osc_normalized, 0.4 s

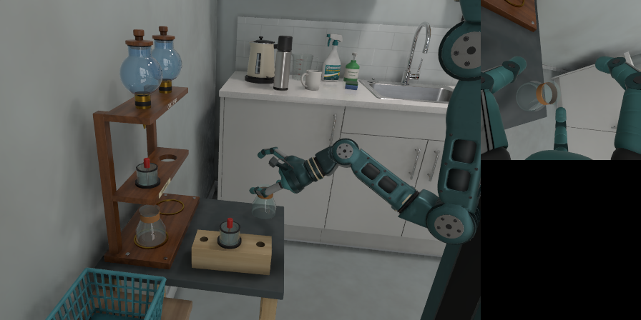R 423 -224 152, 62 -66 -41, -53 -75 40, 103, tips 0 -60 153, 52 30 153, -52 30 152. Camera 493 678 588, 0 -92 -40, -100 -3 5

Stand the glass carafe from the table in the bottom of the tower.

[-0.107, -0.142, -0.053, -0.134, -0.017, 0.075, -0.40, 0.000, 0.000, 0.000, 0.000, 0.000, 0.000, 0.000, 0.000, 0.000]
